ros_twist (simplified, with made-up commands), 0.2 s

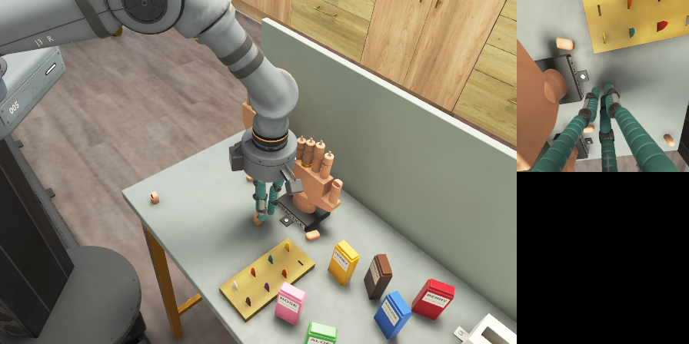R 606 -1 36, 0 1 -100, -20 -98 -1, 14. Base. Camera 625 -529 682, -5 70 -71, 99 11 4

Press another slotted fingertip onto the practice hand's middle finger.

twist: {linear: {x: 0.000, y: -0.001, z: -0.004}, angular: {x: 0.00, y: 0.00, z: 0.00}}
gripper: {position: 0.030}
cmd_vel: {linear: {x: 0.000, y: 0.000}, angular: {z: 0.00}}
